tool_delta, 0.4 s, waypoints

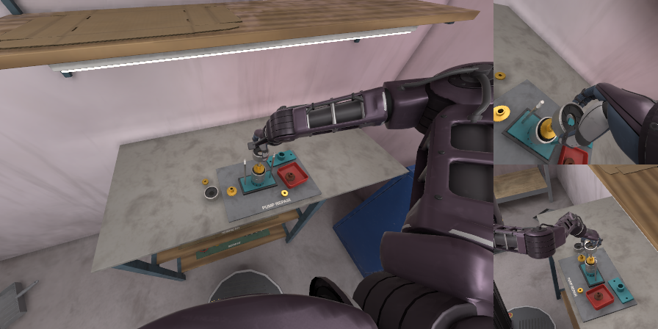R 46 415 386, 1 100 -1, -30 1 95, 51, tips 13 5 105, 20 69 106, 5 70 105, -8 36 47, -18 35 43. Base. Head -7 52. Camera 1521, 0 78 62, 100 0 0

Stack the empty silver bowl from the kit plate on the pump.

R503499521499500500486t502522497i499488499m500489498r500499501l500500500 B500500500
